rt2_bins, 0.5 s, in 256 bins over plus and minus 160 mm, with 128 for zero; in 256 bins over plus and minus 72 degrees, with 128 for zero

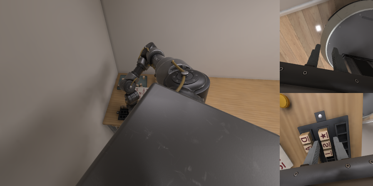R 309 -319 886, 0 0 -100, -47 88 0, 35. L 73 254 480, 0 0 -100, 0 -100 0, 30. Base. Head -58 53. Camera 90 -63 1572, 32 -51 -80, -85 -53 0

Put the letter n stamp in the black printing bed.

0 131 120 199 131 128 134 172 128 128 128 128 128 128 185 128 128 128 128 128
